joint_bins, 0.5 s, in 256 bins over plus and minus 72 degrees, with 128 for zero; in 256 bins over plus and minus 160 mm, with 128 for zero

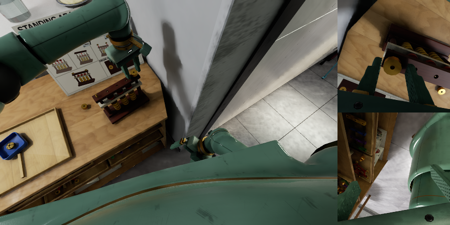R joints -15 29 -27 116 60 -70 85, 238 -107 676, 9 56 -82, -63 -61 -48, 110. L joints 86 9 -83 72 113 -111 130, 539 21 916, 0 0 -100, -53 85 0, 38. Torso joints 308. Camera 139 -16 1323, 44 -11 -89, -25 -97 0

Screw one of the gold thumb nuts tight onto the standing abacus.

128 128 128 128 128 128 128 255 150 127 92 129 144 161 196 88 129
